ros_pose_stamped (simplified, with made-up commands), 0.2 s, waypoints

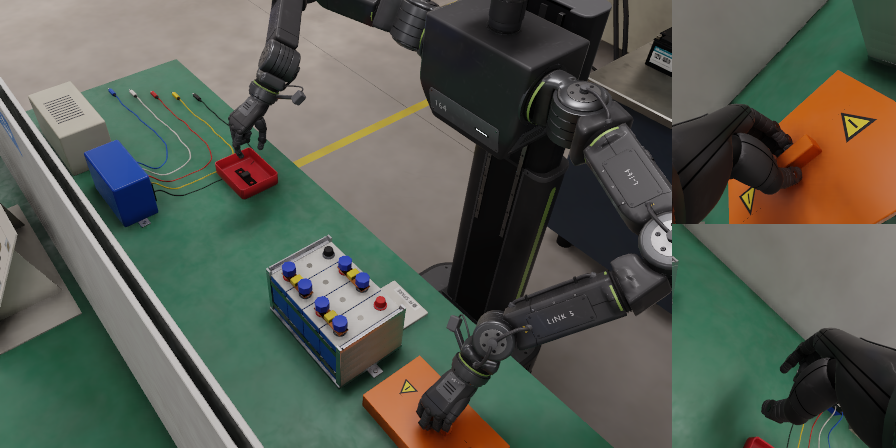R 467 -284 217, 0 0 -100, 100 1 0, 22, tips 12 15 105, 13 63 105, 5 36 62, -8 34 55, -18 33 50. L 505 361 52, 0 0 -100, -100 0 0, 11, tips 13 -25 104, 20 -49 105, 5 -49 105, -8 -34 55, -18 -33 50. Base. Camera 959 684 1055, -42 -57 -71, -80 60 0
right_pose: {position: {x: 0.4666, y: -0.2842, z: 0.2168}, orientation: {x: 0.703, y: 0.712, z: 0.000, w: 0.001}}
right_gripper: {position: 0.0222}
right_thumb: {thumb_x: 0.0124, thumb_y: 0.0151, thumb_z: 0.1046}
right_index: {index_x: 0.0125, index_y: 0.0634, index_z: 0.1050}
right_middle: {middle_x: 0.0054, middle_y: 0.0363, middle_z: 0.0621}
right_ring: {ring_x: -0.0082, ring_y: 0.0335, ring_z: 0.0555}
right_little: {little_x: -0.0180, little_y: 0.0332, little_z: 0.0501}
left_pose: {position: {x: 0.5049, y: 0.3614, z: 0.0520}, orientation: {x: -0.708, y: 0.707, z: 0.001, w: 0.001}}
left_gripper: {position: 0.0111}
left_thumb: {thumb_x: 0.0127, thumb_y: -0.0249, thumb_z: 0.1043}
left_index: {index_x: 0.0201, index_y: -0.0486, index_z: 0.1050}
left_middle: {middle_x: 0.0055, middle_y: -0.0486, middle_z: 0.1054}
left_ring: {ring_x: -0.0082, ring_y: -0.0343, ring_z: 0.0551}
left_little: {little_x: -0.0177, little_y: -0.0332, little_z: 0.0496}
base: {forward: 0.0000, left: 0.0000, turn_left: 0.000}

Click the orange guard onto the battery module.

right_pose: {position: {x: 0.4666, y: -0.2842, z: 0.2168}, orientation: {x: 0.700, y: 0.714, z: -0.002, w: 0.003}}
right_gripper: {position: 0.0230}
right_thumb: {thumb_x: 0.0125, thumb_y: 0.0154, thumb_z: 0.1045}
right_index: {index_x: 0.0125, index_y: 0.0635, index_z: 0.1059}
right_middle: {middle_x: 0.0054, middle_y: 0.0364, middle_z: 0.0622}
right_little: {little_x: -0.0175, little_y: 0.0332, little_z: 0.0495}
left_pose: {position: {x: 0.5053, y: 0.3608, z: 0.0567}, orientation: {x: -0.710, y: 0.704, z: 0.000, w: 0.001}}
left_gripper: {position: 0.0000}
left_thumb: {thumb_x: 0.0208, thumb_y: -0.0717, thumb_z: 0.0708}
left_index: {index_x: 0.0150, index_y: -0.0252, index_z: 0.0911}
left_middle: {middle_x: 0.0034, middle_y: -0.0256, middle_z: 0.0889}
left_ring: {ring_x: -0.0082, ring_y: -0.0342, ring_z: 0.0535}
left_little: {little_x: -0.0177, little_y: -0.0332, little_z: 0.0476}
base: {forward: -0.0001, left: 0.0002, turn_left: 0.000}
